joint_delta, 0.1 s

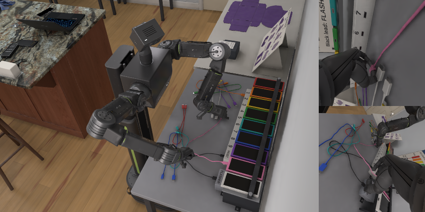R joints 4 119 -28 119 -21 41 64, 385 -348 160, 34 0 -94, 0 100 1, 16, tips 14 19 91, 14 59 92, 6 37 62, -8 34 55, -18 33 50. L joints 105 1 -144 119 50 -81 114, 428 113 1, 7 55 -83, -99 12 0, 4, tips 13 -27 91, 16 -51 91, 5 -36 54, -8 -34 48, -18 -34 44. Torso joints 740. Base. Camera 712 -1091 1370, -35 61 -71, 91 39 -11

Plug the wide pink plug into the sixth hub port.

R501500499501500500500501t500500500i500500500m500500500l500500500 L529511507528498504485496t506476482i505524482m500499499r500500500l500500500 B500500500
